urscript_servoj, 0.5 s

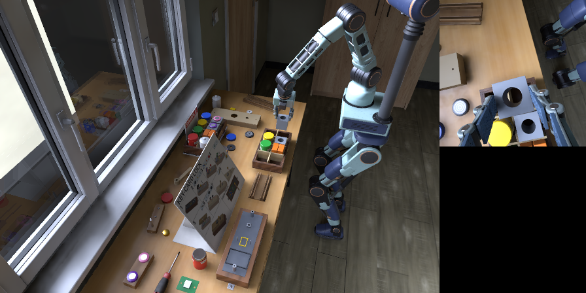R joints -49 26 -14 115 -14 52 135, 379 162 179, 2 -35 -94, -100 -1 -1, 55. Torso joints 356. Base. Camera 214 1586 1214, 26 -71 -66, -95 -31 -3
servoj([-0.8477, 0.4567, -0.2372, 2.0136, -0.2522, 0.9013, 2.3609])
rq_move(153)
set_torso([0.356])
set_base([0.000, 0.000, 0.0000])

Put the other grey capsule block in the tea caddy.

servoj([-0.8578, 0.4928, -0.2273, 2.0203, -0.2315, 0.8745, 2.3889])
rq_move(160)
